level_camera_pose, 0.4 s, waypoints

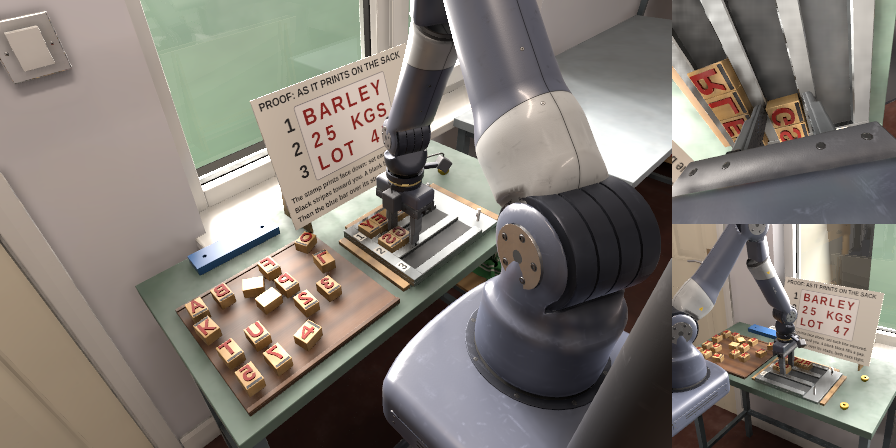R 92 585 690, 0 100 1, 64 1 -77, 49. Base. Camera 621, -5 63 78, 100 8 0
R523646423500600501564501423049 B500500500

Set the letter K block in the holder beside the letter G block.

R523642422500600500564500423049
